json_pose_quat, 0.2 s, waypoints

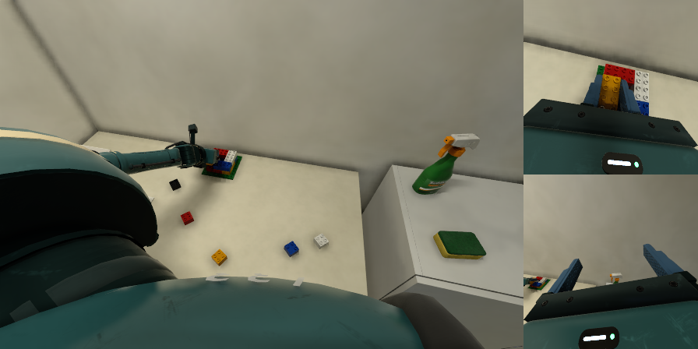R 456 -237 1380, 89 45 -7, 45 -84 30, 110. L 533 556 806, 73 26 -64, 34 -94 0, 30. Base. Head 33 48. Camera 95 43 1401, 56 37 -74, 55 -84 0
{"right": {"position": [0.456, -0.237, 1.380], "rotation": [0.056, -0.676, -0.278, -0.680], "gripper": 0.110}, "left": {"position": [0.533, 0.556, 0.806], "rotation": [0.072, -0.891, -0.156, -0.421], "gripper": 0.030}, "base": [0.000, 0.000, 0.000], "head": [0.577, 0.836]}

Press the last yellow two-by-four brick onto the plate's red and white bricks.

{"left": {"position": [0.533, 0.556, 0.796], "rotation": [0.073, -0.891, -0.156, -0.421], "gripper": 0.000}, "head": [0.578, 0.836]}
